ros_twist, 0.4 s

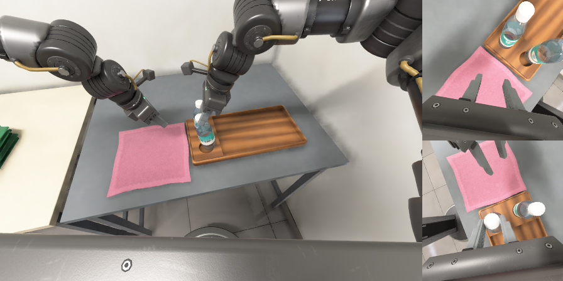R 478 39 202, -2 37 -93, 100 5 0, 31. L 505 187 159, 27 -30 -92, -75 -66 -1, 44. Base. Camera 123 2 572, 58 1 -81, 2 -100 0

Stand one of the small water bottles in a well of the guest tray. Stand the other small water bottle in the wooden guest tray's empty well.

right_twist: {linear: {x: -0.002, y: 0.031, z: -0.023}, angular: {x: -0.01, y: 0.01, z: 0.00}}
right_gripper: {position: 0.024}
left_twist: {linear: {x: -0.084, y: 0.191, z: -0.098}, angular: {x: 0.02, y: 0.01, z: -0.59}}
left_gripper: {position: 0.044}
cmd_vel: {linear: {x: 0.000, y: 0.000}, angular: {z: 0.000}}
